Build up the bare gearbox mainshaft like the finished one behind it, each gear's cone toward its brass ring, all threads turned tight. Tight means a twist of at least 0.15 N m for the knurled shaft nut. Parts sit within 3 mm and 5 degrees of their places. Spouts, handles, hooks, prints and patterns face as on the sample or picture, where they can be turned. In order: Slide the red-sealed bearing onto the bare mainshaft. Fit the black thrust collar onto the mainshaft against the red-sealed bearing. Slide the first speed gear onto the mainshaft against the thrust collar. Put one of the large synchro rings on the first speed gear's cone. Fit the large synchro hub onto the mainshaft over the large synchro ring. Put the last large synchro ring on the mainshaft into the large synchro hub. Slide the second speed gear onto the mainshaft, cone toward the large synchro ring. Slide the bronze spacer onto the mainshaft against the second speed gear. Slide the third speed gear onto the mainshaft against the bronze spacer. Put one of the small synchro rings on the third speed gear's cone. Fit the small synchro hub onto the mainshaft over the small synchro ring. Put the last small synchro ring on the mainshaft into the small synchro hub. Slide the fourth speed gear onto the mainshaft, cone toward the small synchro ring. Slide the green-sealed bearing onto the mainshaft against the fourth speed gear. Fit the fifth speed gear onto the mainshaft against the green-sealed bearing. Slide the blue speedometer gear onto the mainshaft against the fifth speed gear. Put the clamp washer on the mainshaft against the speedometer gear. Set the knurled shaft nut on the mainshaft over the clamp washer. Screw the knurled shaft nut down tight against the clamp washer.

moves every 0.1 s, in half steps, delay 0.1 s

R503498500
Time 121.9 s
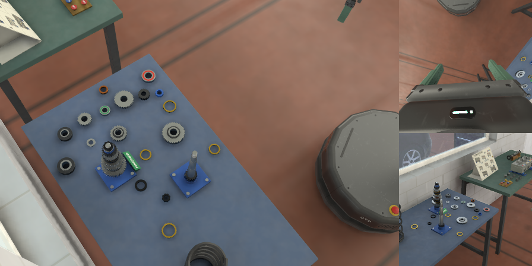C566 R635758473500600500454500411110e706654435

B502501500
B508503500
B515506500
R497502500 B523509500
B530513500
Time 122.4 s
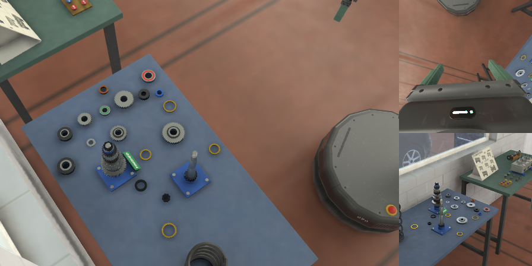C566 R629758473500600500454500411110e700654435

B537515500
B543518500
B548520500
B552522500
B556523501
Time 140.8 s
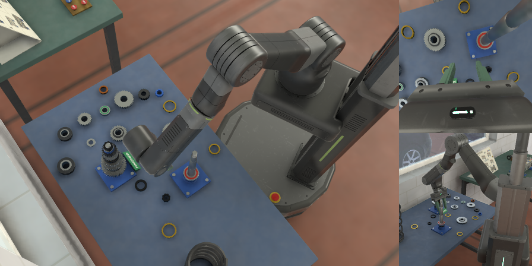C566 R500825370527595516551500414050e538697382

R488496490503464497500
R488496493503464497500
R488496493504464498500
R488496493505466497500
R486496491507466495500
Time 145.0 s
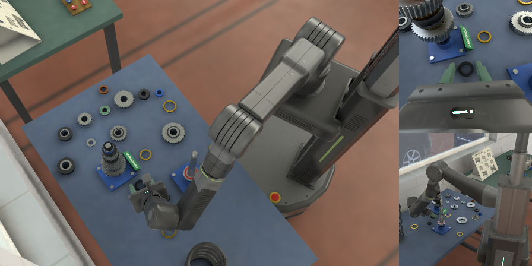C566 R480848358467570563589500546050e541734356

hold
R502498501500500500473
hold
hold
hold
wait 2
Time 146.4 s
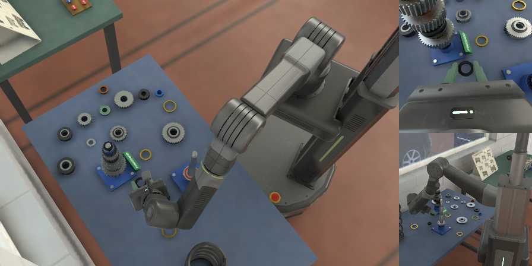C566 R480840358470572563590500543037e542728357

R515452504488530496500
R515466504487534494500
R513474503485534496500
R513478503486534499500
R513482503486534499500
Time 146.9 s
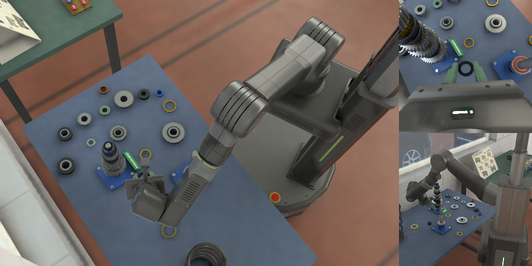C566 R484829359491580559599500514037e542718362

R512484502486534499500
R513484500486534499500
R514484501486534501500
R513482503487534503500
R512482502489534504500
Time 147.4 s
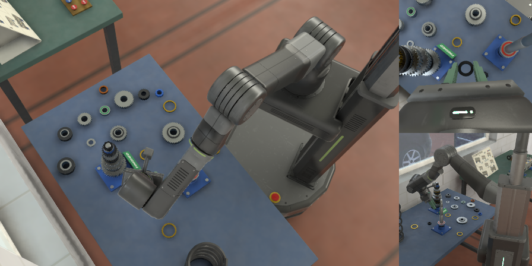C566 R487825359509588547598500481037e539712367

R512484502490534502500
R512482502490534502500
R512482502492536504500
R512482502492536504500
R510482500492534504500
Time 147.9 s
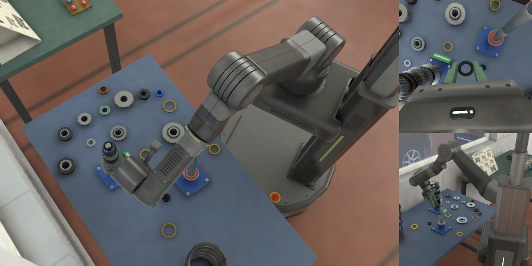C566 R490820359520592533585500447037e539704374

R510482500493536505500
R512480502496536505500
R512480504497536503500
R510480503497536503500
R510482500497536503500
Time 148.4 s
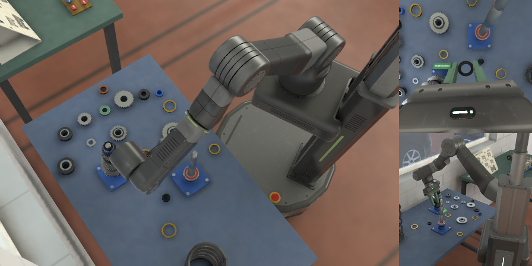C566 R493816360526594521561500421037e539698379

R510482500497536503500
R510480503499536502500
R510480503499536502500
R510480503499536502500
R512480502500536500500
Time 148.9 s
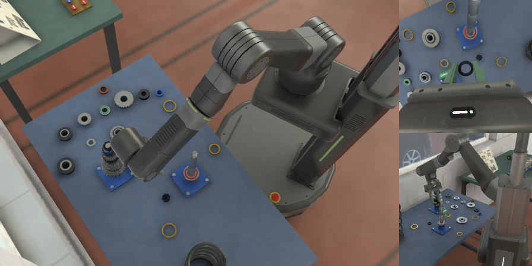C566 R495811360529595510533500406037e540693383

R512480502500536497500
R512480502500536497500
R509480502500536497500
R509480502500536497500
R510482503500536497500
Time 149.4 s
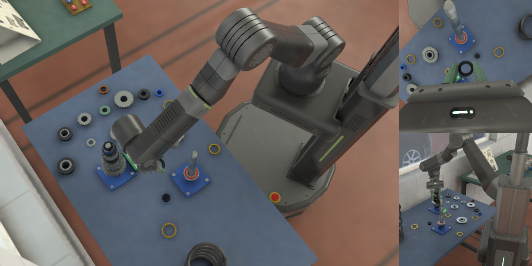C566 R498806360533594500499500400037e542688388

R512480502498536496500
R510478500499536494500
R509480502499536494500
R512480502498534493500
R512480502496534492500
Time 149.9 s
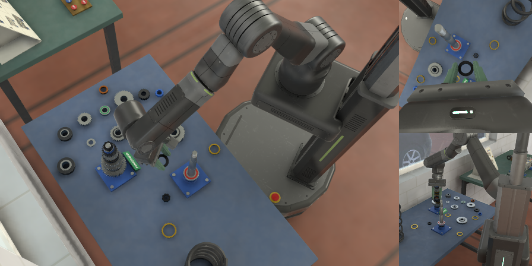C566 R500801360535593487464500407037e543683393

R509480502496536492500
R507480501493536492500
R508480499493534492500
R510480500493534492500
R510480500492534491500
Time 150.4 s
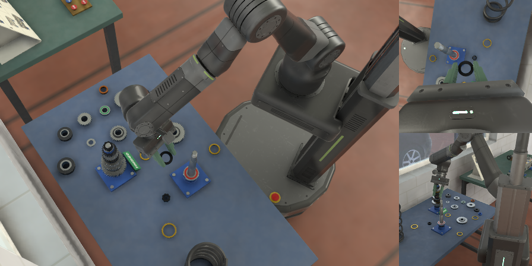C566 R502796360535589471435500424037e545679399

R507480501489534491500
R506480499489534491500
R508480499489534491500
R508480499488532493500
R507482501487530494500
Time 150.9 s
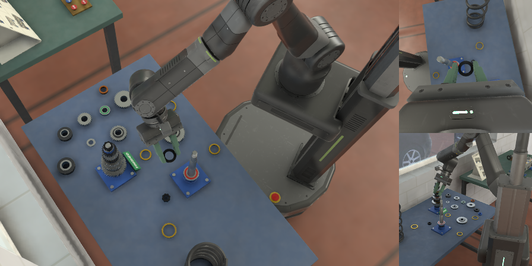C566 R504791360528582449412500452037e548673407

R504488501493520497500
hold
hold
hold
R509490502493514499500
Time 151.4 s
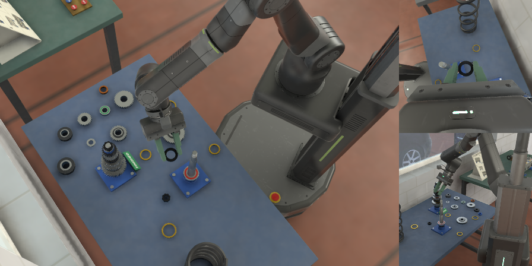C566 R505789360525579445408500460037e550671409

R516482503487528497500
R528480507485532496500
R538486507485530496500
R552492509490522497500
R561498511496512499500
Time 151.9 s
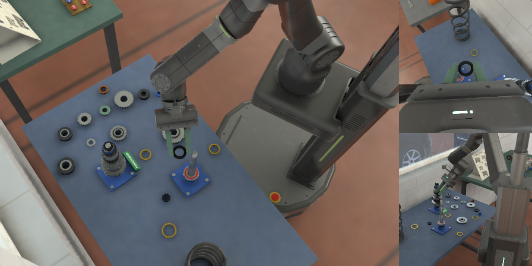C566 R512786361511572431401500483037e555666414

R552502509
R533502506
R515500504498500499500
hold
R503500503500500500500
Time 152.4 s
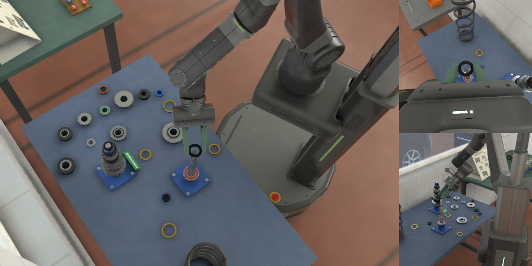C566 R521786362509571430401500487037e561663416

hold
hold
hold
R502510501
R500526500
R500546500
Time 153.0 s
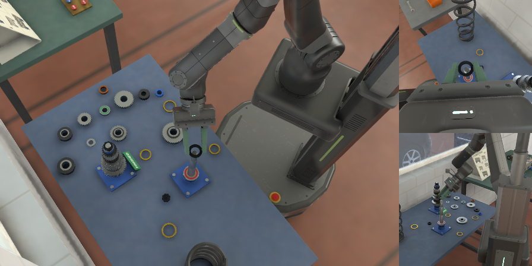C566 R521788362509571430401500487037e560663416

R500562503
R500574503
R502576501
R502574501
R503570503
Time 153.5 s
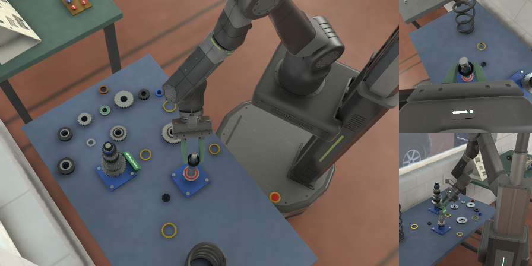C566 R521807362509571430401500487037e545674410

R500554503
R500538503
R502532501
R503536500
R502546501
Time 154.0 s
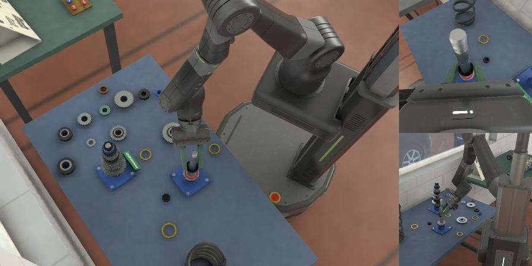C566 R521821362509571430401500487037e533685407

R502552501
R502544501
R502530501
R502518501
R502510501
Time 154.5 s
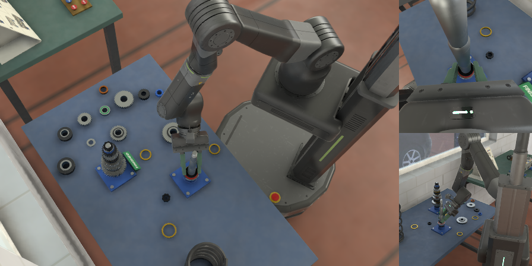C566 R521832362509571430401500487037e525696404

R502506501
R502504501
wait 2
R502500501500500500512
R500498503
R500492513
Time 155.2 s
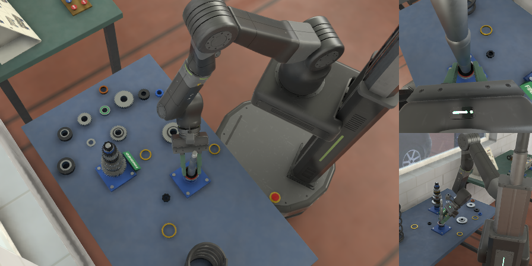C566 R521834362509571430401500487037e524698404

R497484529
R493470553
R488464572500500500540
R478464585500500500540
R468470590500500500520
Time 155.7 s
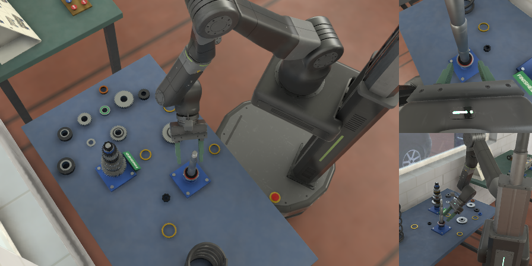C566 R519828373509571430401500487070e524693414

R461478592
R460488591
R464512579
R472540560
R484560536
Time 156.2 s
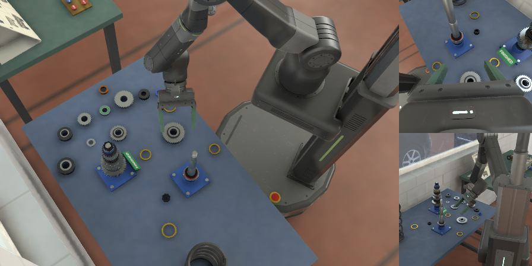C566 R509825398509570430401500487090e522691433

R493564515
R500550503
R503532500
R502514501
hold
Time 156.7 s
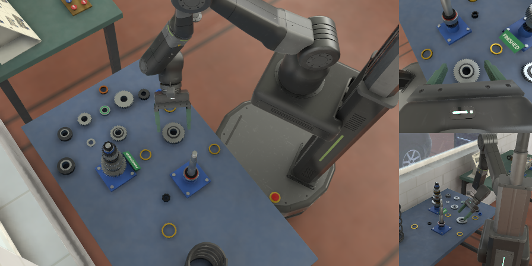C566 R506839402509570430401500487090e513704436

hold
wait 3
R503510500
R503522500
R503530500
R502532501
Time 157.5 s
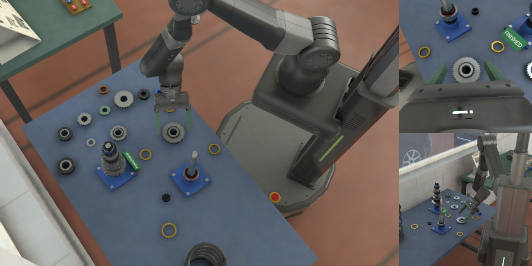C566 R506843402509571430401500487090e511709437

R502526501
R502514501
hold
hold
R500498500500500500473
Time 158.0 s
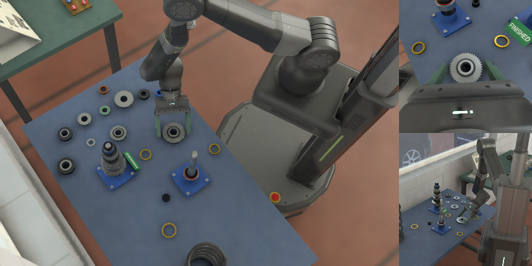C566 R506848402509571430401500487090e509713437

hold
hold
hold
hold
R503498500
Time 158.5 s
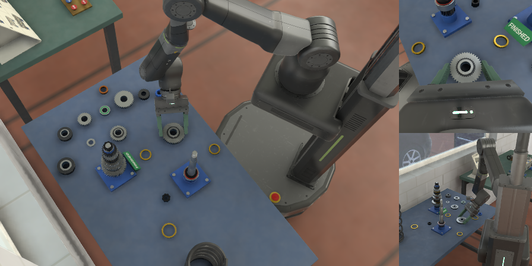C566 R506848402509571430401500487076e509713437

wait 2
R503486500
R503472500
R501446498
R504422498
R506406489
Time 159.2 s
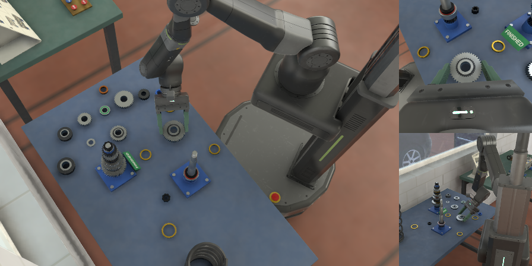C566 R506840402509571430401500487076e512707436

R509404479
R511406473
R515406469
R515406466
R516408464
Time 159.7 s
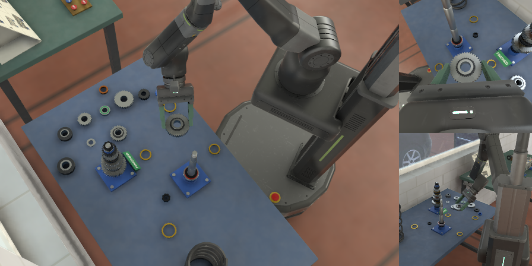C566 R509812394509571430401500487076e532681430

R513410464
R515410463
R519414454
R524424445
R527444432
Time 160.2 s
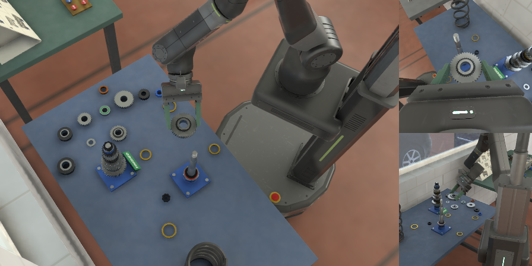C566 R513792383509571430401500487076e550667426

R529464423
R528484430
R524494442
R516498461
R510498478
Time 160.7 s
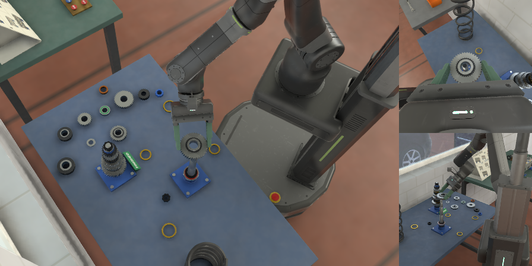C566 R520786364509571430401500487076e560663418

R506498492
hold
hold
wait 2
R500506503
R499520504
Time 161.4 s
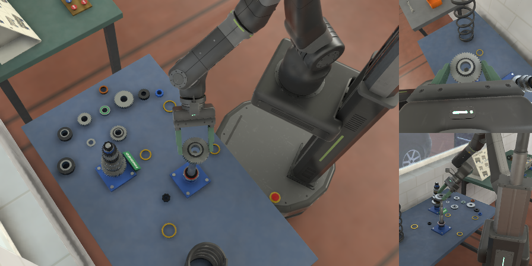C566 R521786362509571430401500487076e561663416

R500542503
R502558504
R502568504
R502570504
R502572501
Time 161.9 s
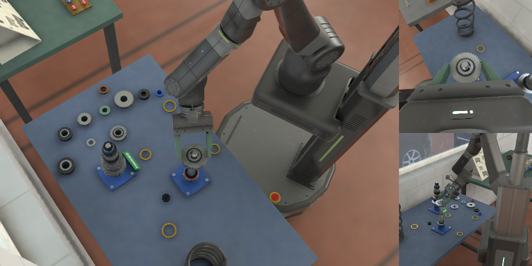C566 R521800363509571430401500487076e549671412

R502566501
R502550504
R502536504
R503528503
R502528501
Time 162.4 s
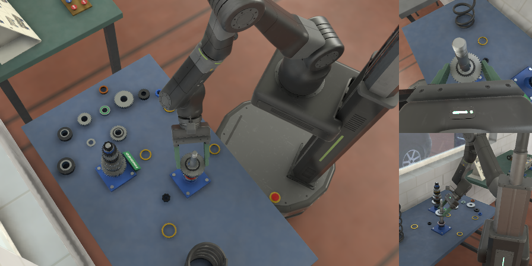C566 R521818363509571430401500487076e535684408

R502538501
R502548501
R502538501
R502524501
R502512501
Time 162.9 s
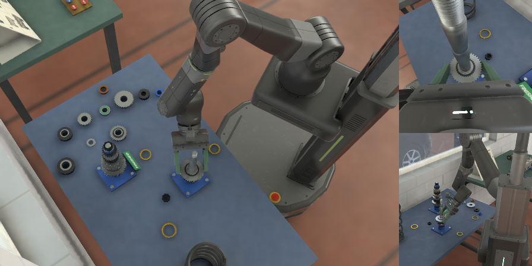C566 R521829362509571430401500487076e527694405

R502506501
R502502501
R502502501
hold
hold
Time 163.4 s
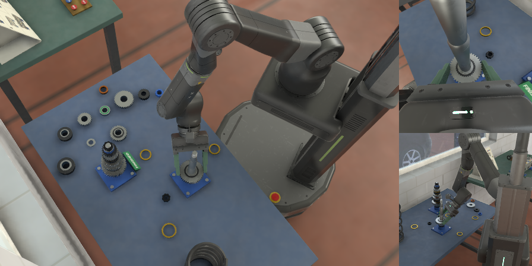C566 R521832363509571430401500487076e525697405

R503500500502500501512
R502498501
R500492510500500500500
R498486524
R492472548
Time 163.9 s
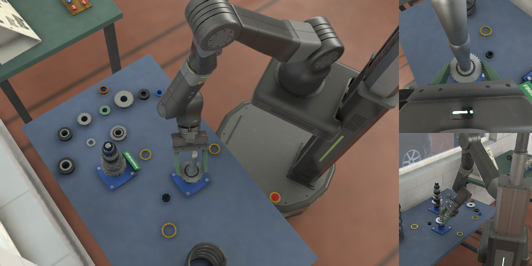C566 R521832363509571430401500487084e525696405

R486464558500500500472
R472470541500498500500
R453478516
R437486485500496500500
R427492459500494500500
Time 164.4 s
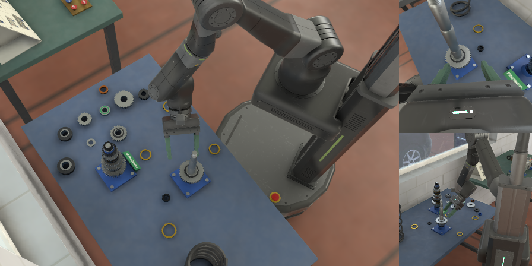C566 R512824373510571430401500486064e526690414

R435494437500494500500
R449494420502492501500
R470492409500492503500
R488492403499492502500
R505490401499494502500
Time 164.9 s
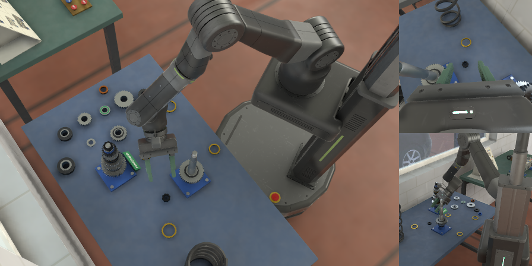C566 R498823349516571431403500478060e528696400

R518492401500494500500
R527496403500492500500
R527506409499492502500
R525528425499494502500
R520550444
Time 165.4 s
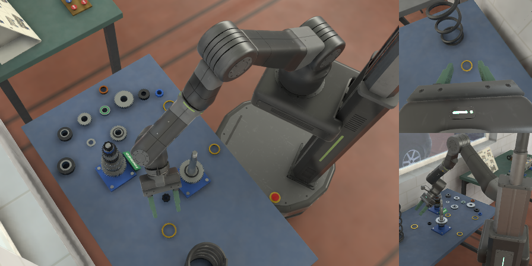C566 R503824325520571433404500471060e533699387

R514562467498498499500
R506562487
R501548498
R500528503
R500510503
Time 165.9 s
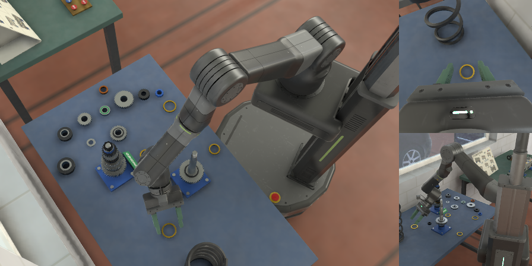C566 R505839319522571432405500470060e529713378

R502502501
hold
hold
hold
R502510501
R500522500
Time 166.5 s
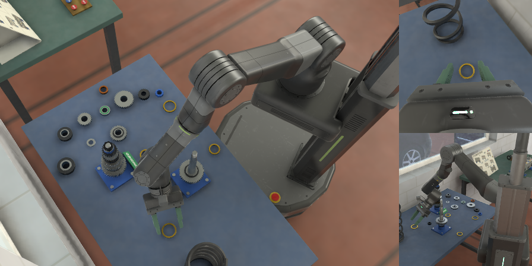C566 R505841319521571432405500470060e529714378

R500532500
R501534498
R501524498
R502512501
R502504501
